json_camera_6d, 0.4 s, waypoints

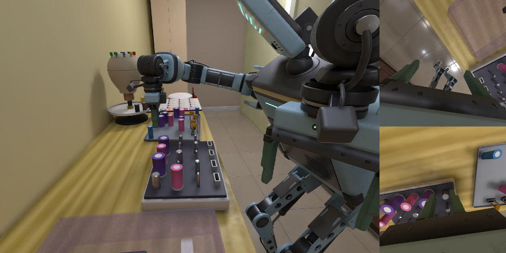R -129 -15 735, 2 93 38, -5 -38 93, 34. L 169 95 272, 2 93 37, -69 -26 68, 110. Base. Camera 414, -2 -93 -38
{"right": {"position": [-0.129, -0.015, 0.735], "rotation": [-0.999, 0.035, -0.040, -0.050, -0.375, 0.926], "gripper": 0.034}, "left": {"position": [0.169, 0.095, 0.272], "rotation": [-0.727, 0.268, -0.632, -0.686, -0.262, 0.678], "gripper": 0.110}, "base": [0.000, 0.000, 0.000]}

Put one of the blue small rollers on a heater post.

{"right": {"position": [-0.182, -0.044, 0.874], "rotation": [-0.999, 0.036, -0.039, -0.050, -0.378, 0.924], "gripper": 0.034}, "left": {"position": [0.169, 0.095, 0.273], "rotation": [-0.727, 0.269, -0.632, -0.686, -0.261, 0.679], "gripper": 0.110}, "base": [0.000, 0.000, 0.000]}
